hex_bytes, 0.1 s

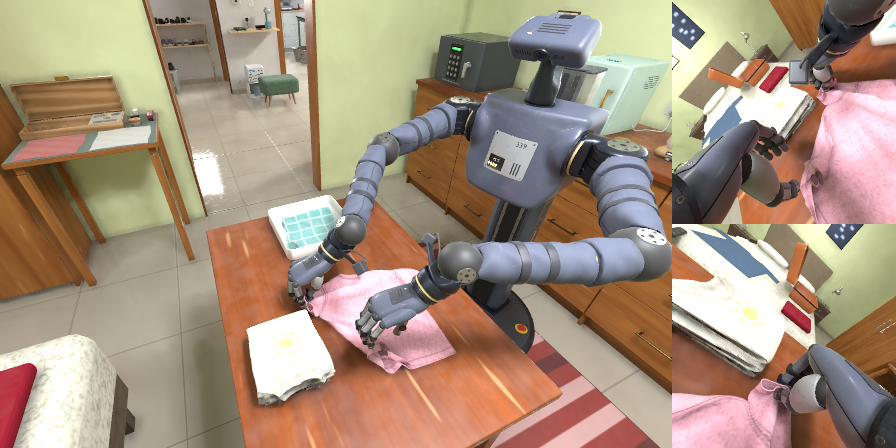R -83 646 540, -14 99 -5, -91 -15 -38, 0, tips 15 40 125, 22 51 126, 4 47 126, -12 47 122, -28 49 109. L 95 575 406, -5 100 -4, 100 6 6, 44, tips 15 -17 124, 21 -76 125, 4 -76 125, -13 -77 121, -27 -79 109. Base. Camera 679, 0 60 80, 100 0 0

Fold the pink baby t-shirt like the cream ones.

800800800800800800FE88008008008008008008008008008008008008008008008227DF8517B48187708A5800800800800800800800800800800800800800800800800800800
